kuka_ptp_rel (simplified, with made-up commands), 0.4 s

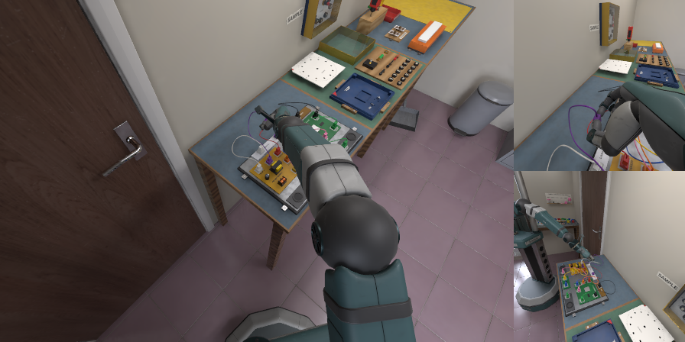R joints -84 57 66 6 57, 110 797 120, -46 46 -76, 75 66 -5, 2, tips 19 34 106, 20 58 108, 6 45 63. Torso joints 640. Base. Head 77 58. Camera -45 240 742, 11 51 -85, 98 -22 0

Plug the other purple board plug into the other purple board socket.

PTP_REL {A1 2.33, A2 9.69, A3 -16.24, A4 12.28, A5 -2.32}
GRIP(0.0)
SET_thumb({thumb_x -0.4, thumb_y -6.3, thumb_z 3.6})
SET_index({index_x -1.7, index_y 6.4, index_z 4.1})
SET_base({forward 0.0, left 0.0, turn_left -0.05})
